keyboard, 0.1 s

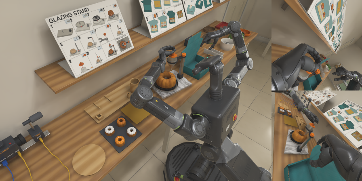R 526 697 1200, -34 94 -2, -94 -34 -7, 46, tips 14 5 124, 15 88 125, 7 44 74, -10 40 66, -21 39 60. L 259 666 1113, 87 -3 49, 49 -2 -87, 15, tips 15 -32 124, 24 -62 126, 6 -63 125, -10 -40 59, -21 -40 54. Base. Camera 987, 0 69 72, 100 0 0

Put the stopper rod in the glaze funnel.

L> r12 w1 x15
